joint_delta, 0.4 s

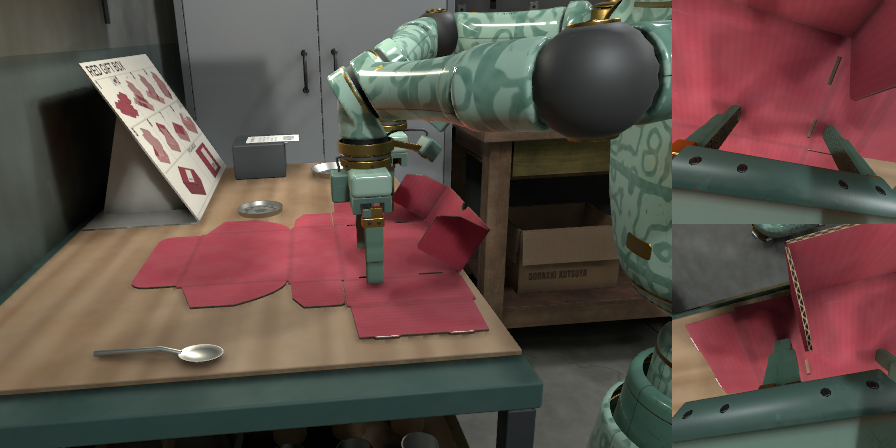R joints 104 34 -100 102 120 -97 98, 498 -143 897, 1 0 -100, 0 100 0, 0. L joints 97 14 -93 77 120 -104 95, 550 47 886, -1 0 -100, 1 100 0, 110. Torso joints 262. Base. Camera 627 739 1163, -5 -95 -32, -100 7 -4

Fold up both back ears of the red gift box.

R499506505469507492466500 L511498501499513490505500 B500500500
